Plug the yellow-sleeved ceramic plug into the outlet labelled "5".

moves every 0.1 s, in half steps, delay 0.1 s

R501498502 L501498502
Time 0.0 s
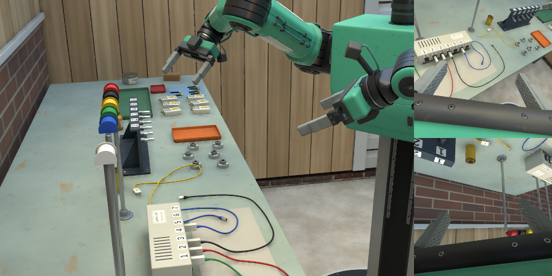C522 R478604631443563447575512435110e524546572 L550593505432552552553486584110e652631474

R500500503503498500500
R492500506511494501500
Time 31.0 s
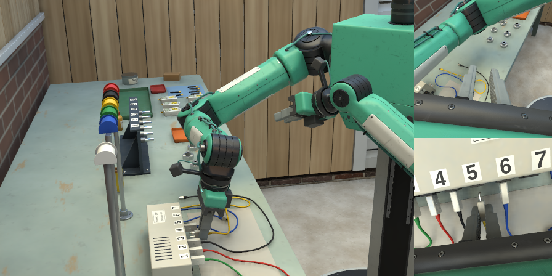C522 R494671523478597496486500599009e492631616 L544615568440547565580533550022e638637482

hold
hold
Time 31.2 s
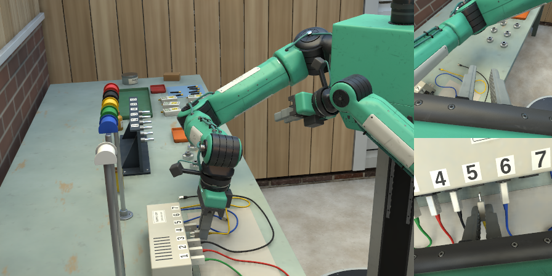C522 R494671523478597496486500599009e492631616 L544615568440547565580533550022e638637482

hold
hold
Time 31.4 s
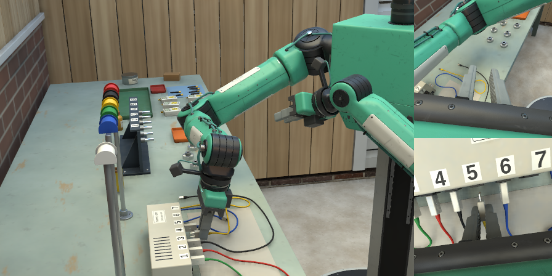C522 R494671523478597496486500599009e492631616 L544615568440547565580533550022e638637482

hold
hold
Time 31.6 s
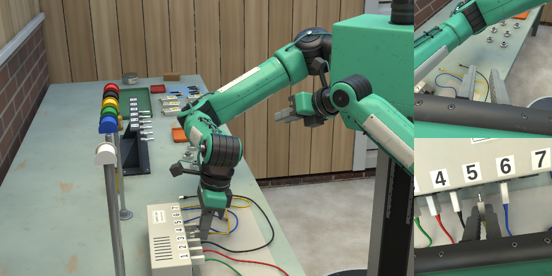C522 R494671523478597496486500599009e492631616 L544615568440547565580533550022e638637482

hold
R497496500500500497500
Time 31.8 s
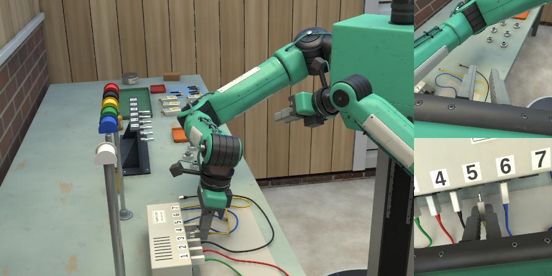C522 R494671523478597496486500599009e492631616 L544615568440547565580533550022e638637482

R493496501
R492498499
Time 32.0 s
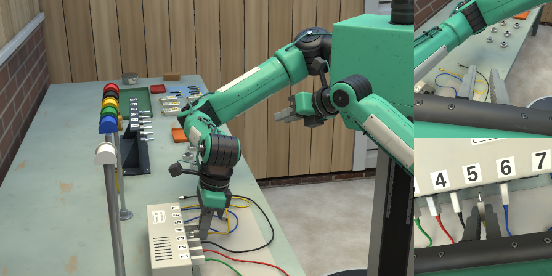C522 R493671523479598497486500599009e492631616 L544615568440547565580533550022e638637482

R494498499
R496498498
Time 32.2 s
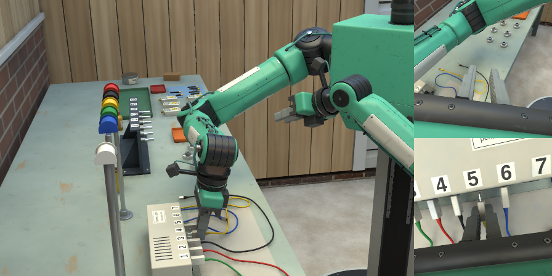C522 R492671523479598497486500599009e492631616 L544615568440547565580533550022e638637482

R494496499
R493498501
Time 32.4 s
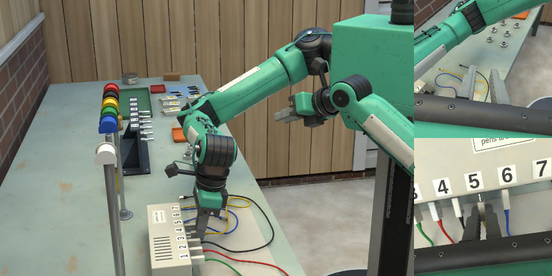C522 R491671522479598497486500599009e492631616 L544615568440547565580533550022e638637482

R490498500
R490498500
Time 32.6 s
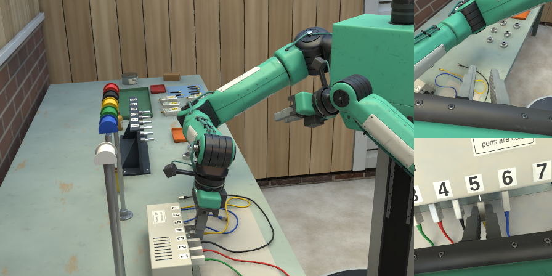C522 R491671522480598497486500599009e492630616 L544615568440547565580533550022e638637482

hold
hold
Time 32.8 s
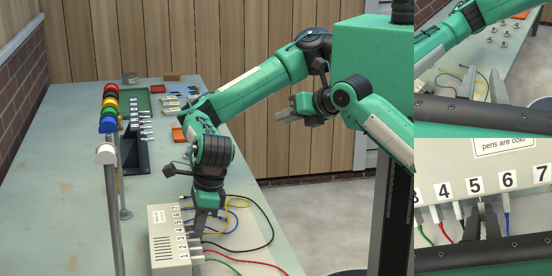C522 R490671522480598497486500599009e492630616 L544615568440547565580533550022e638637482

hold
R492498499
